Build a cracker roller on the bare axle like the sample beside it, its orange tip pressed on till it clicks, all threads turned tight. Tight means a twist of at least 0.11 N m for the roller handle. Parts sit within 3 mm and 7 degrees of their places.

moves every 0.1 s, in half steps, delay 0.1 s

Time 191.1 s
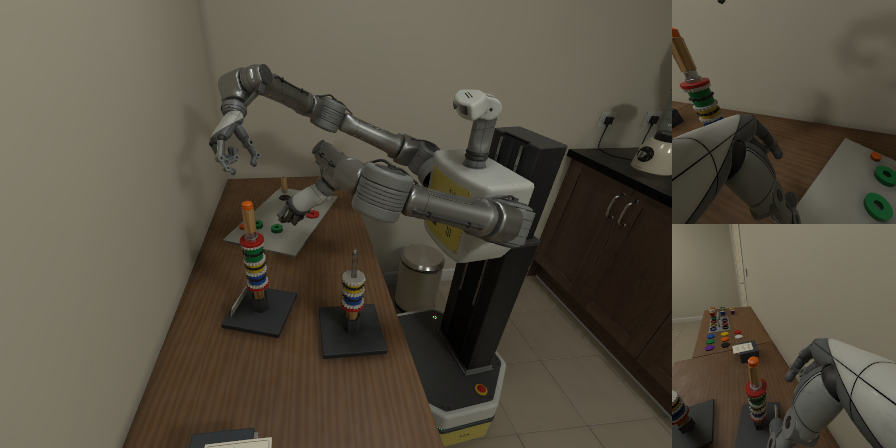C531 R442583453541586472443500418035t514516625i516586627m507547580r489544571e495570545 L464641490468587537575500566031t514482624i516417625m507453580r489456571e522577410

L456548581501514503500
L457550579501514503500
L457552579501514503500
L458554575502514501500
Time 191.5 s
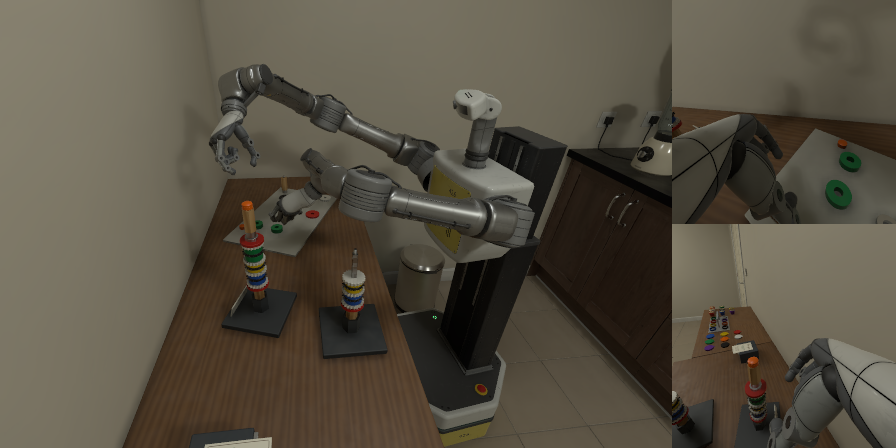C531 R442583453541587471443500418035t514516625i516586627m507547580r489544571e495570545 L455652508472587540582500558031t514482624i516417625m507453580r489456571e517587425

L464552565501512503500
L470546552501510503500
L481538535
L488526519
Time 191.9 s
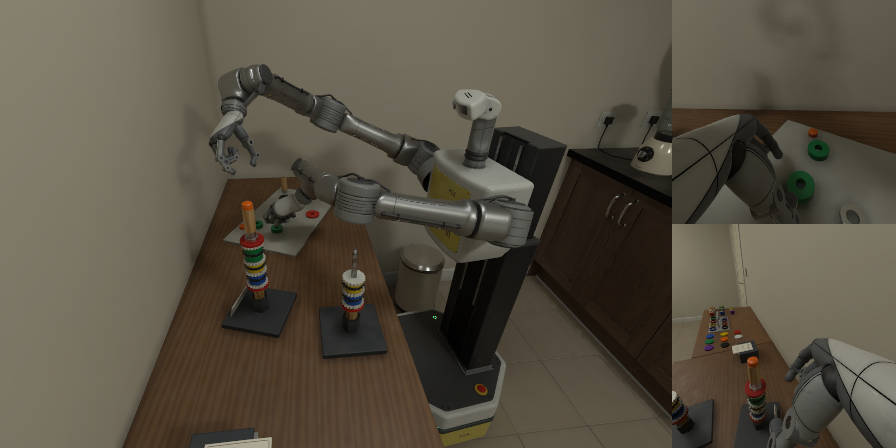C531 R442583453541587471443500418035t514516625i516586627m507547580r489544571e496570545 L448663522476587542586500550031t514482624i516417625m507453580r489456571e515597437

L496512504
L498502499
hold
hold
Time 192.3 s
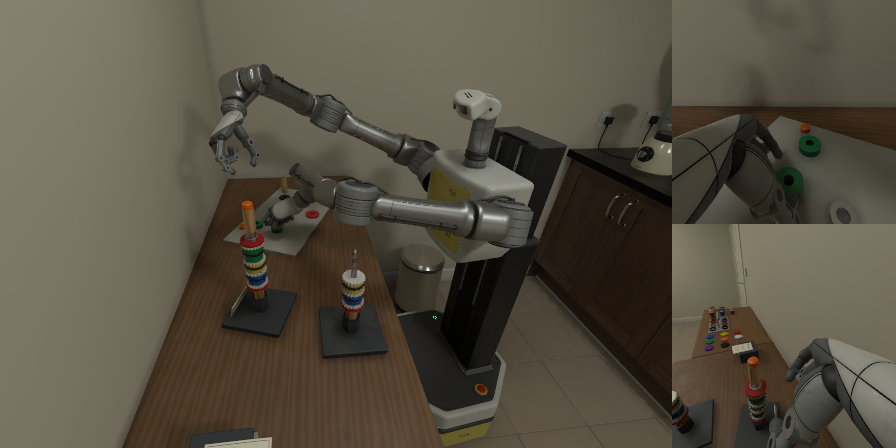C531 R442582453541587471443500418035t514516625i516586627m507547580r489544571e496570545 L447666524475587543586500551031t514482624i516417625m507453580r489456571e515598439

hold
hold
R505498498 L503496495
R505498494 L504496493
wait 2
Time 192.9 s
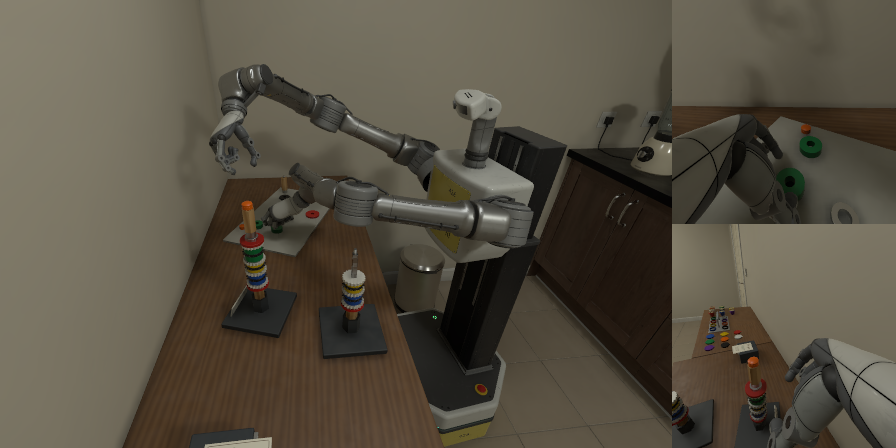C531 R443582452541587471443500418035t514516625i516586627m507547580r489544571e496570545 L447666523475587543586500551031t514482624i516417625m507453580r489456571e515598438

R504498500
hold
L501504503
L495518511
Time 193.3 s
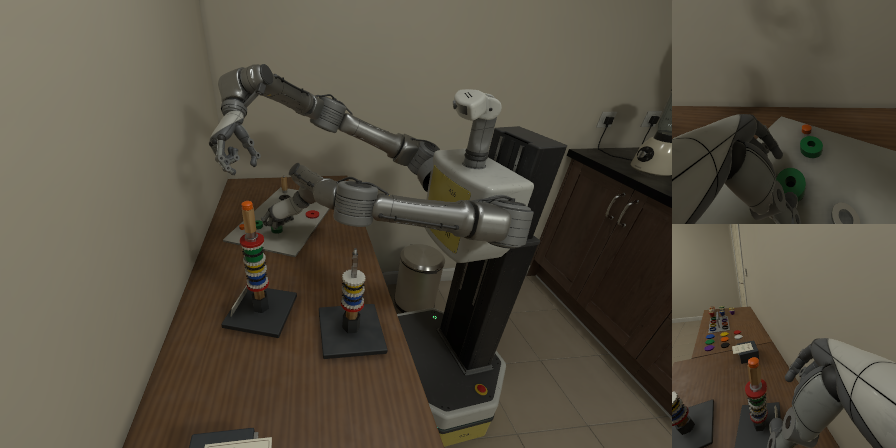C531 R443582453541587471443500418035t514516625i516586627m507547580r489544571e496570545 L447666524475587543586500551031t514482624i516417625m507453580r489456571e515599438

L493528514
L497528510
L500520500
L504514497
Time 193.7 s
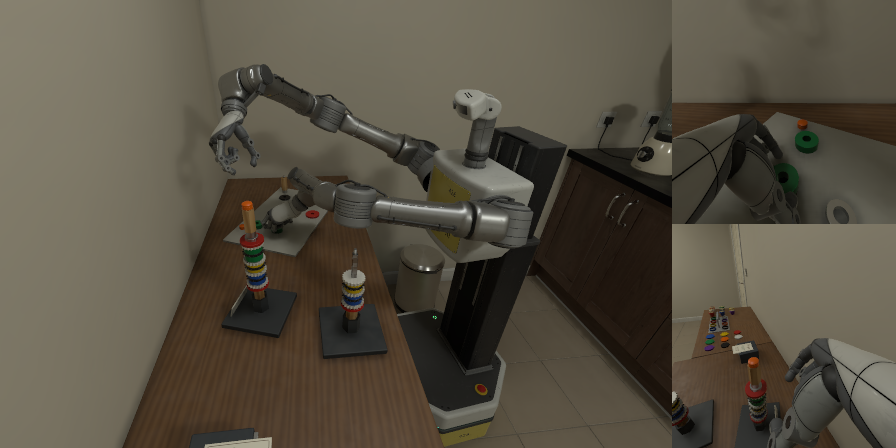C531 R443582453541586471443500418035t514516625i516586627m507547580r489544571e496570545 L445672526475587543586500551031t514482624i516417625m507453580r489456571e514603441

L503508499
hold
hold
Lt500499499i500500499
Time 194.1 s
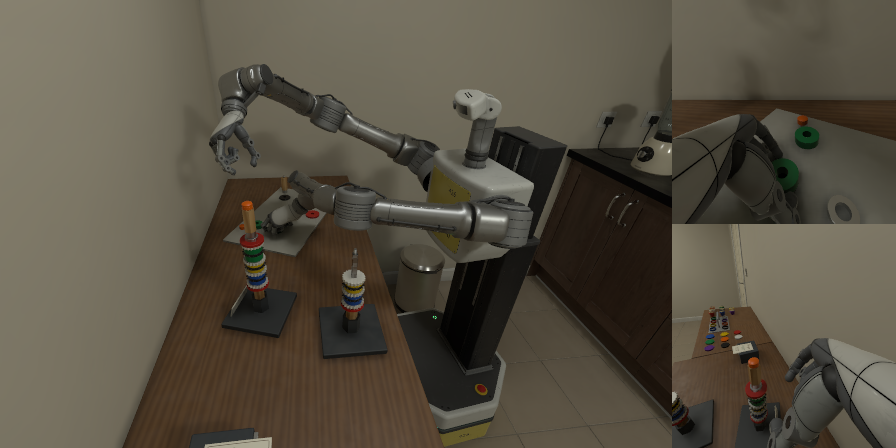C531 R443582453541587471443500418035t514516625i516586627m507547580r489544571e496570545 L445673526475587543586500551031t514482624i516417625m507453580r489456571e514603442

L504498497t501496499i500504499
Lt501496499
Lt501496499i501504499
Li501505500
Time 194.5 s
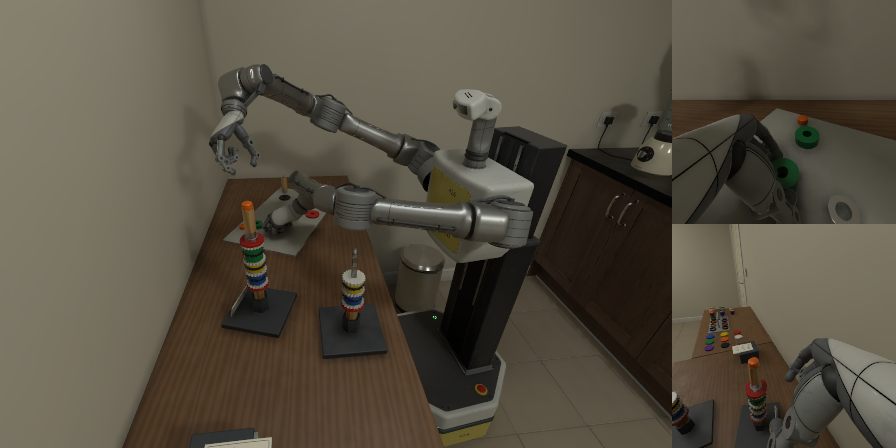C531 R443582453541587471443500418035t514516625i516586627m507547580r489544571e496570545 L445673526475587543586500551026t515479623i517420624m507453580r489456571e514603442

Lt500499500i501505499
Lt500493499i501509497m500500497r500500497
Lt501487498i502513495
Lt501487498m500500496r500500497
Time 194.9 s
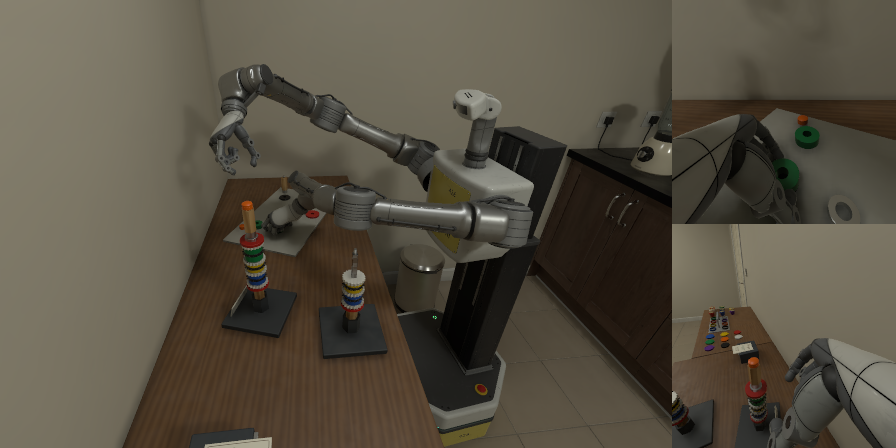C531 R443582453541586471443500418035t514516625i516586627m507547580r489544571e496570545 L445673526475587543586500551025t515479622i517423623m507453577r489456569e514603442

Lt501485497i502513497m500500497r500500497
Lt501486496m500500497r500500497
Lt501486496i502514496m500500497r500500497
Lt501486497m500500497r500499497
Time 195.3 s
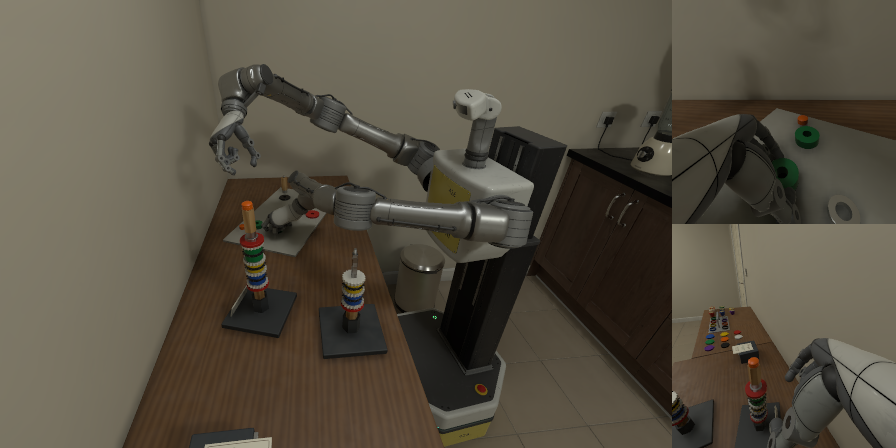C531 R443582453541586471443500418035t514516625i516586627m507547580r489544571e496570545 L445673526475587543586500551024t515478622i517423623m507453574r489456565e514603442

Lt501487498m500500497r500499497
Lt501487498m500500497r500499497
L503496499t501487497m500500497
L503492499t501486497m500499498r500499498
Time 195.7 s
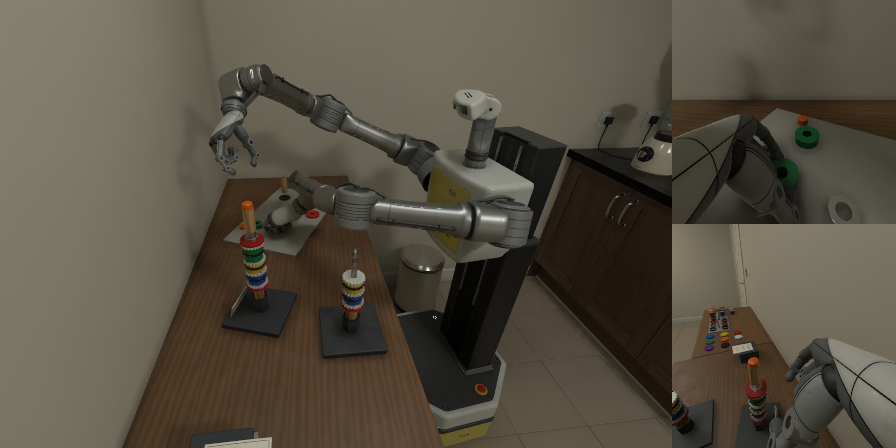C531 R443582453541586471443500418035t514516625i516586627m507547580r489544571e496570545 L445673526475587543586500551024t515478622i517423623m507453569r489455561e514603442

L503486499t501486497m500499498
L503478499t501487497m500498499r500499499
L503470499t501487497
L503462499t501487497
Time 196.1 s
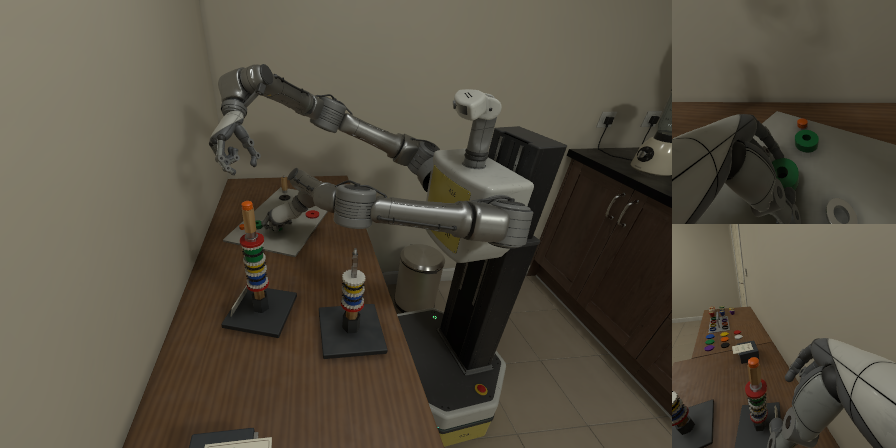C531 R443582453541586471443500418035t514516625i516586627m507547580r489544571e496570545 L445669526475587543586500551025t515478622i517423623m507451568r489454560e515601441

L502470496t501487497
L502486496t501487498
hold
L503498499
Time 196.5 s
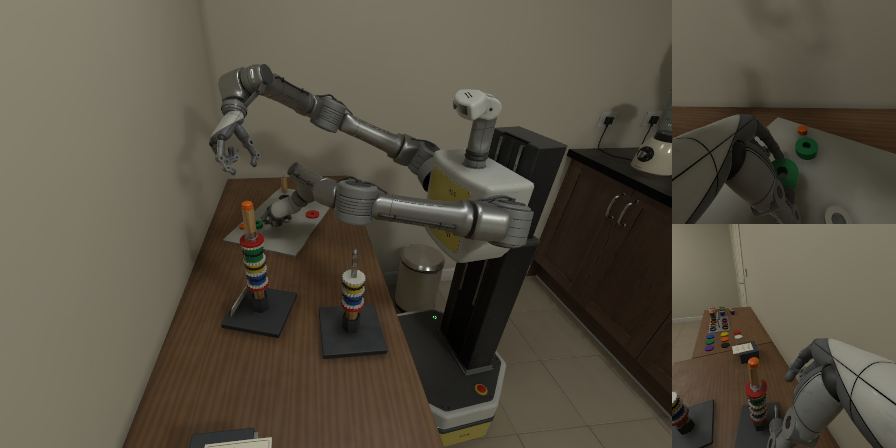C531 R443582453541586471443500418035t514516625i516586627m507547580r489544571e496570545 L445666526475587543586500551025t515478622i517423623m507451568r489454560e515599441

hold
L508480488502502501500
L517462475
L529446450500502500500
L539436430
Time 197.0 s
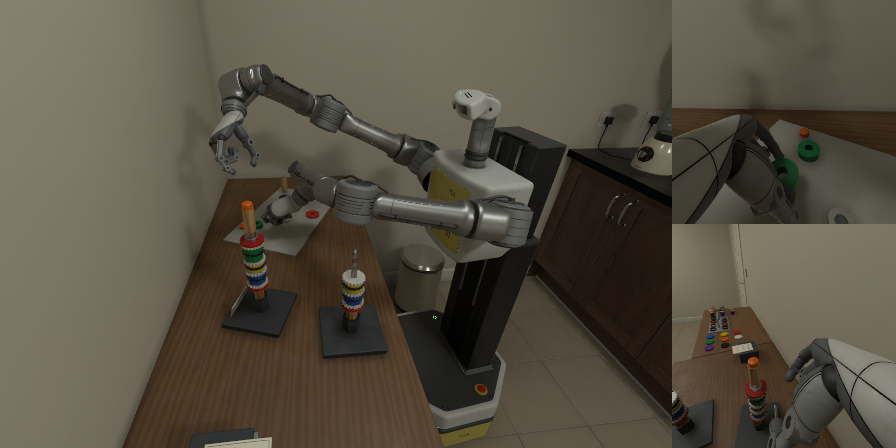C531 R443582453541586471443500418035t514516625i516586627m507547580r489544571e496570545 L447661522475586544587500550025t515478622i517423623m507451568r489454560e515594433

L544434419500502500500
L549438415
L550442413499504497500
L550444413499504497500
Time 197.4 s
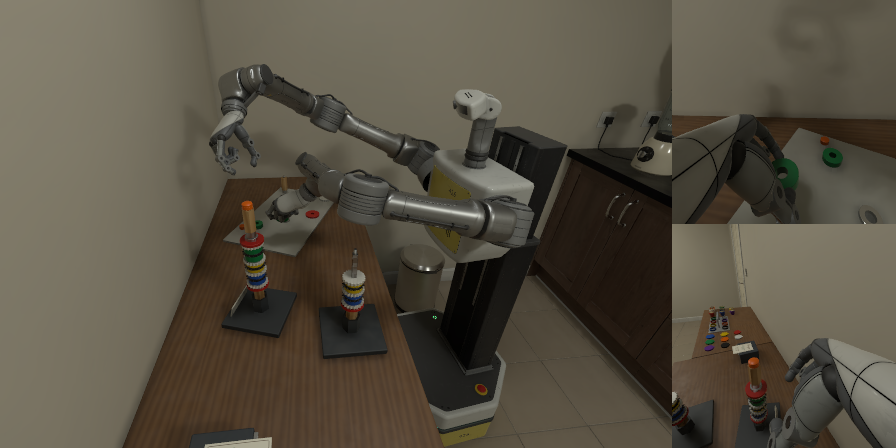C531 R443582452541587471443500418035t514516625i516586627m507547580r489544571e496570545 L456648505475586544587501549025t515478622i517423623m507451568r489454560e520583413

L550446411
L550448411498504499500
L550448411
L549448410
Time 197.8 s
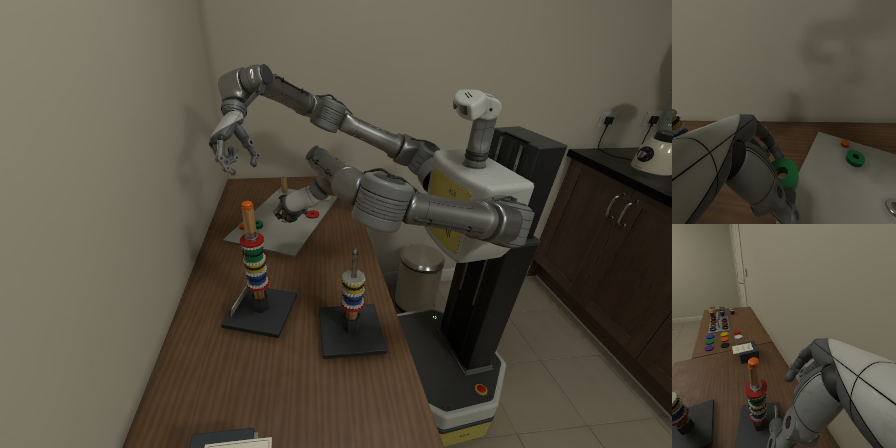C531 R443582452541587471443500418035t514516625i516586627m507547580r489544571e496570545 L467637487476586544589501546025t515478622i517423623m507451568r489454560e529575393

L551450409501504498500
L551450409
L551452409498504499500
L551452409
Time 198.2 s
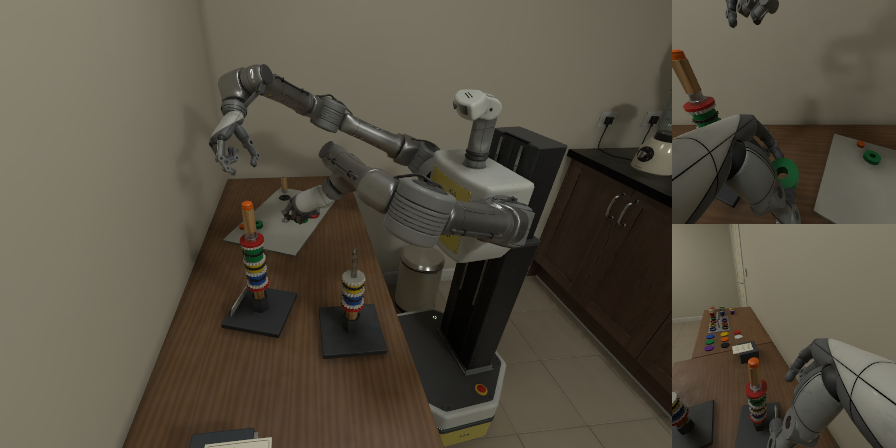C531 R443582452541587471443500418035t514516625i516586627m507547580r489544571e496570545 L478626465477586545590500544025t515478622i517423623m507451568r489454560e544571374

L551452409
L551454409501504498500e597496425
L550456408e603498430
L550456408
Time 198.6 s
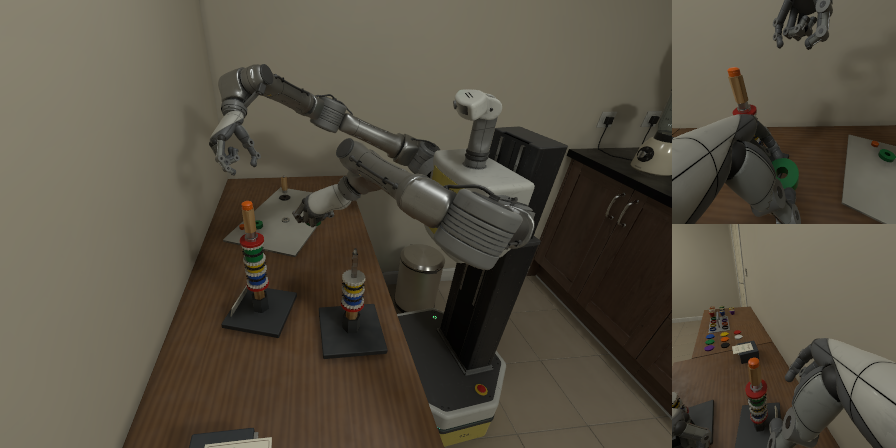C531 R443582452541587472443500418035t514516625i516586627m507547580r489544571e495570545 L489616446478586545590500543025t515478622i517423623m507451568r489454560e565569358

L551456409498504499500
L552458408
L552462408500504500500
L553466406
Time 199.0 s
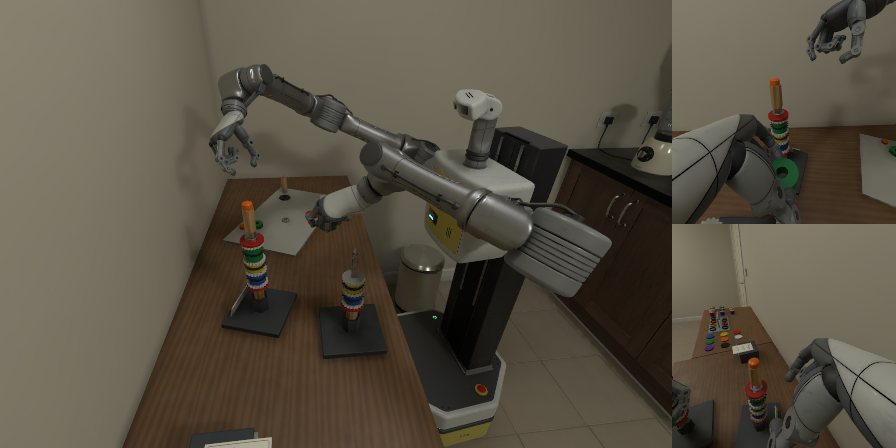C531 R443582452541587472443500418035t514516625i516586627m507547580r489544571e495570545 L498609429479587545591501541025t515478622i517423623m507451568r489454560e589572347

L553470406
L553476406501504498500
L550490413
L543502425
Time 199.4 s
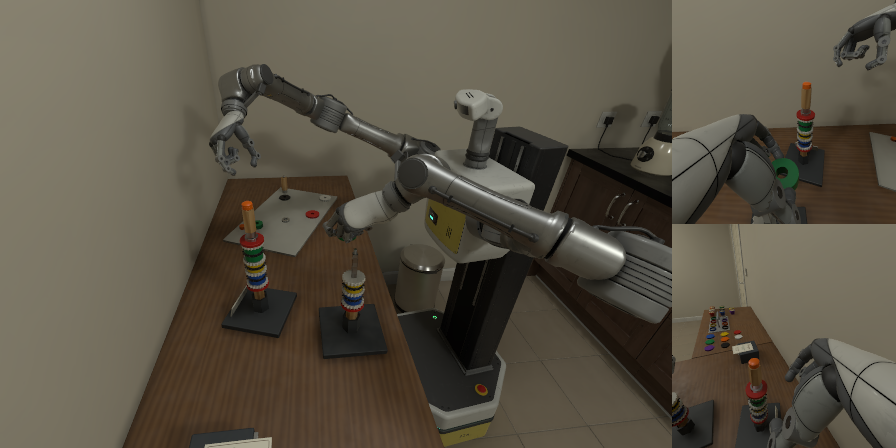C531 R443582452541587472443500418035t514516625i516586627m507547580r489544571e495570545 L509604408480586546592500539025t515478622i517423623m507451568r489454560e614577343

L532510444498502499500
L519512465
L511510483
hold
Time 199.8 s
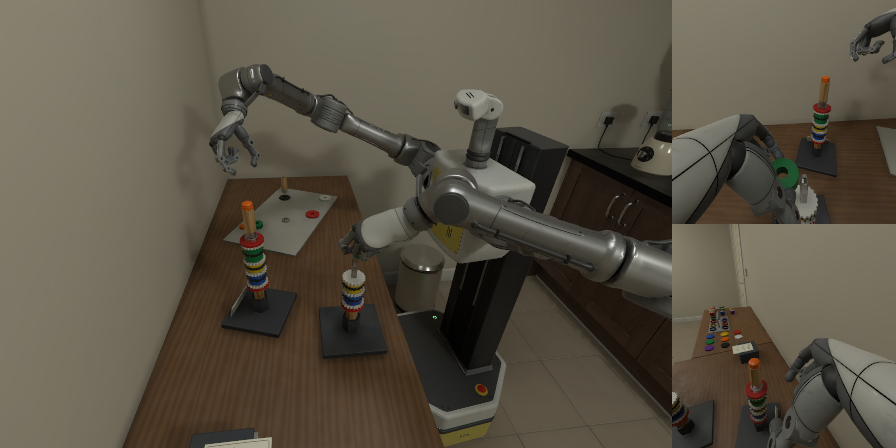C531 R443582452541587472443500418035t514516625i516586627m507547580r489544571e495570545 L515606397481587546592500538025t515478622i517423623m507451568r489454560e625579343

hold
hold
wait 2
L502498505
L501498507
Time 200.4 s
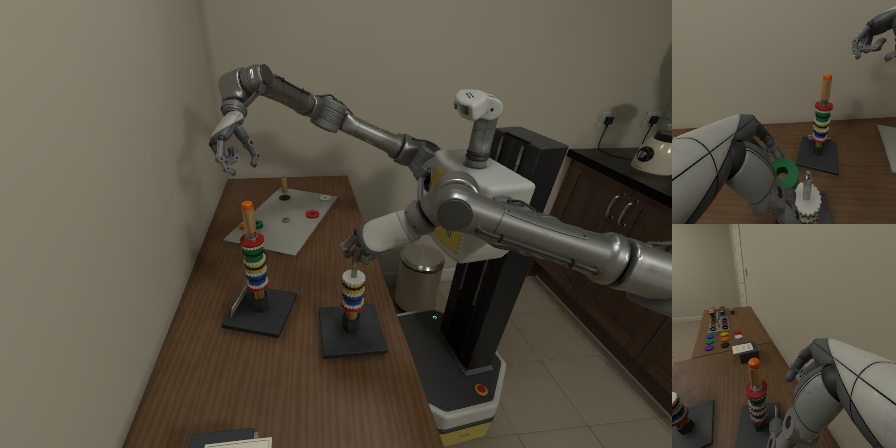C531 R443582452541587472443500418035t514516625i516586627m507547580r489544571e495570545 L515607397481587546592500538025t515478622i517423623m507451568r489454560e625579343

hold
hold
L500498504
L497498516
L489498530
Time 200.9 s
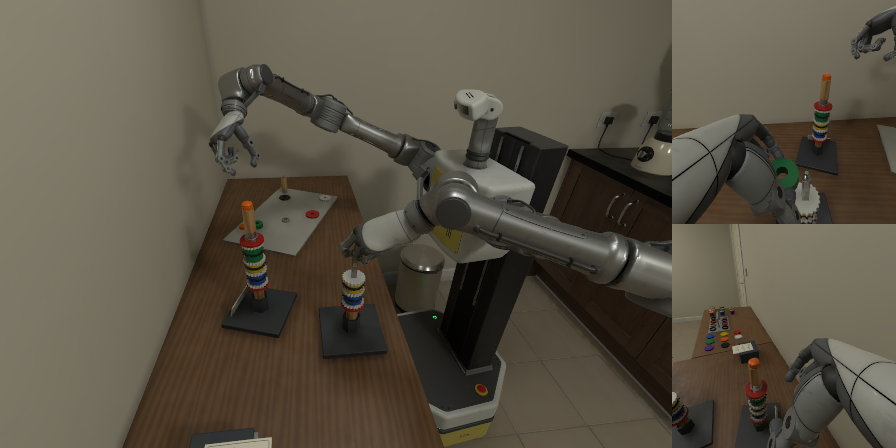C531 R443582452541587472443500418035t514516625i516586627m507547580r489544571e495570545 L515607398481587546592500538025t515478622i517423623m507451568r489454560e623578343

L485498539t503486497
L484498541
L489500530
L497500516
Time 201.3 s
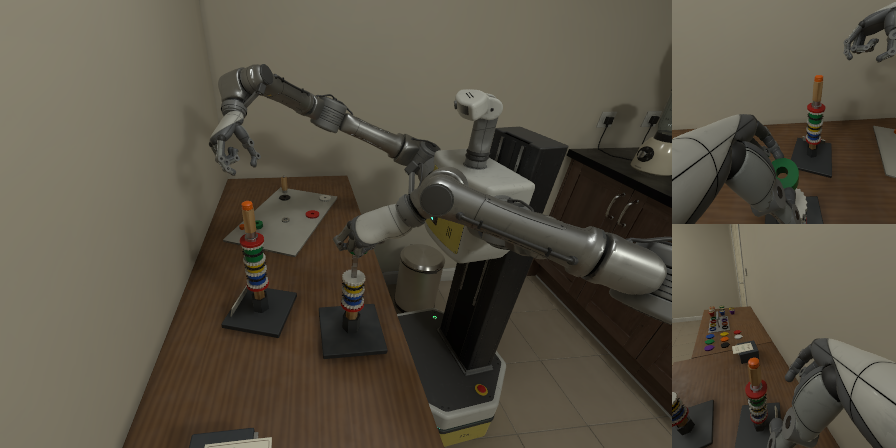C531 R443583452541587472443500418035t514516625i516586627m507547580r489544571e495570545 L512607405481587546592500538025t515478622i517423623m507451568r489454560e615578342

L501502507
L503506504
L501512503e499496502
L501516503
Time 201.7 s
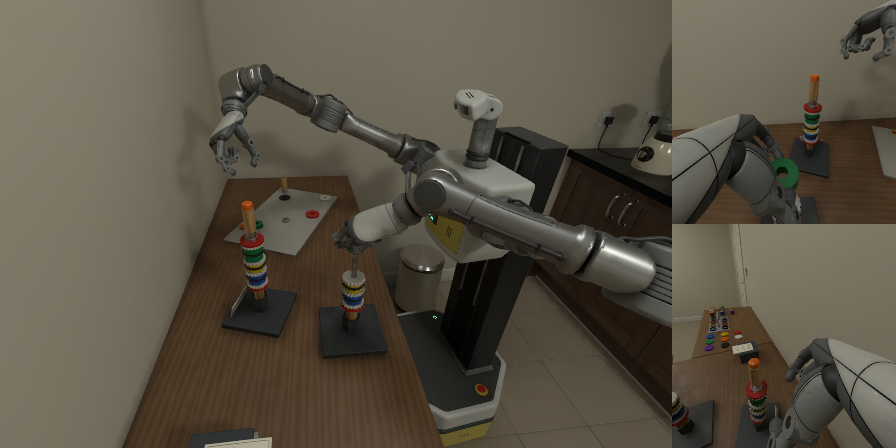C531 R443582452541587472443500418035t514516625i516586627m507547580r489544571e495570545 L511608406481587546592500538025t515478622i517423623m507451568r489454560e615577342

L501516503
L502520501
L504522502
L503526504
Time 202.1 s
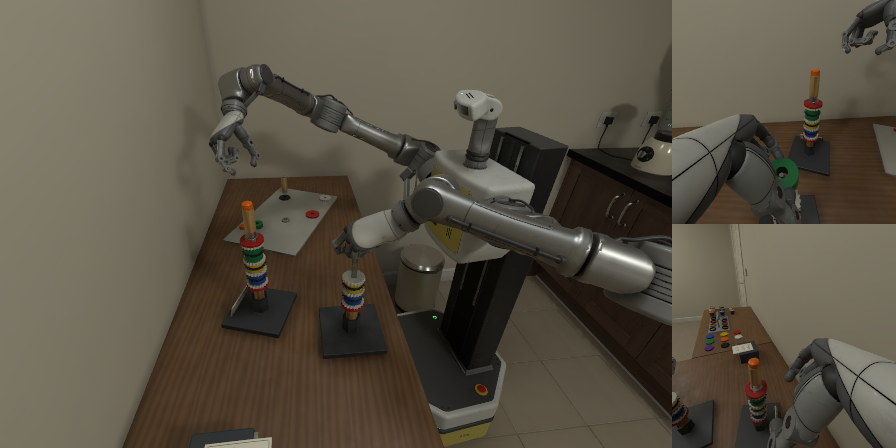C531 R443582452541587472443500418035t514516625i516586627m507547580r489544571e496570545 L511613406481587546592500538025t515478622i517423623m507451568r489454560e616578342

L501538503
L501552503
L503552504
L504542502
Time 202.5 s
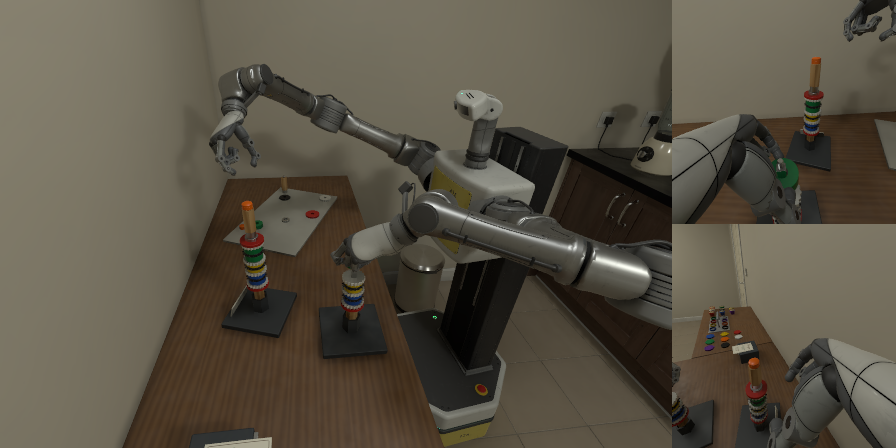C531 R443582452541587472443500418035t514516625i516586627m507547580r489544571e496570545 L511622406481587546592500538025t515478622i517423623m507451568r489454560e615579342

L502528501t504486497
L501516503t503490499i501511497
Lt501497500i500504499
Lt500501500i500499500
